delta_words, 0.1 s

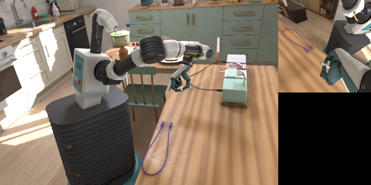R 160 574 1029, 14 90 -41, -99 16 0, 0, tips 18 36 106, 19 56 108, 7 45 63, -10 43 56, -22 41 51. Base. Camera 1468, -5 47 88, 100 10 0

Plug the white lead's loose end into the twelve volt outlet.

R right 0 tipaway 0 open 1t502520487i504480486m500500500r500500500l500500500 B510492525
